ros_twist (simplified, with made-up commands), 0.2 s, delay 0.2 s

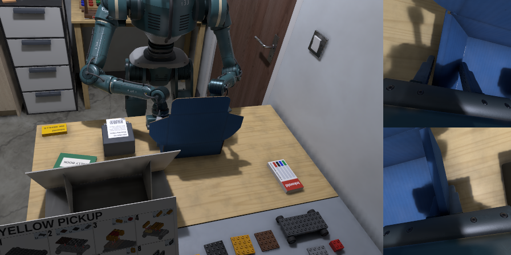R 478 -72 18, 34 0 -94, 1 -100 1, 9. L 478 154 46, 38 -4 -92, 1 -100 5, 50. Base. Camera 1380 -253 926, -71 24 -66, 22 97 12

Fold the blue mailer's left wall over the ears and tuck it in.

right_twist: {linear: {x: 0.000, y: 0.000, z: 0.000}, angular: {x: 0.00, y: 0.00, z: 0.00}}
right_gripper: {position: 0.000}
left_twist: {linear: {x: -0.004, y: 0.008, z: -0.016}, angular: {x: 0.05, y: 0.00, z: 0.04}}
left_gripper: {position: 0.050}
cmd_vel: {linear: {x: 0.000, y: 0.000}, angular: {z: 0.00}}
